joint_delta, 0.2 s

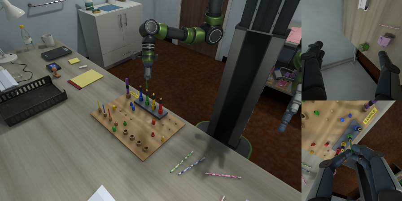R joints 35 -9 115 33 -92 112, 390 -380 224, -4 -8 -100, -79 -61 8, 0, tips 0 -8 145, 12 8 147, -12 4 146. L joints 0 -3 132 0 -110 0, 546 222 406, 86 0 -51, -51 0 -86, 126, tips 0 75 145, 12 -74 147, -12 -74 147. Torso joints 777. Base. Camera 1047 142 775, -60 -46 -65, -60 80 -1

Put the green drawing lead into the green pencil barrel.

R499496499498508496500t500502499i500497499m500499499 B500500500
